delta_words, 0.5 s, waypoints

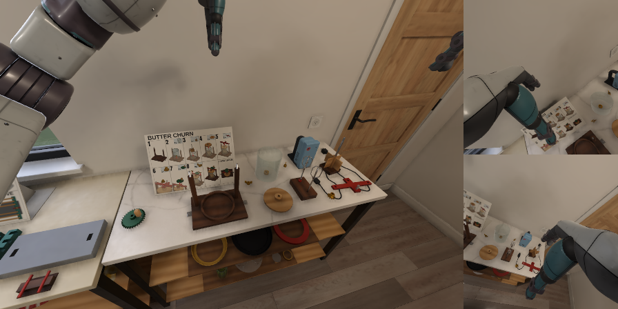R 476 70 349, 0 100 0, -6 0 100, 119, tips 21 -14 152, 30 130 154, 6 130 155. L -48 53 580, 0 100 0, 6 0 -100, 119, tips 21 14 152, 30 -130 154, 6 -130 154. Base. Head -4 38. Camera 680, 0 62 78, 100 0 0

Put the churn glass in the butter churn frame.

R away 1t500500500 L up 1 away 1 B505470511
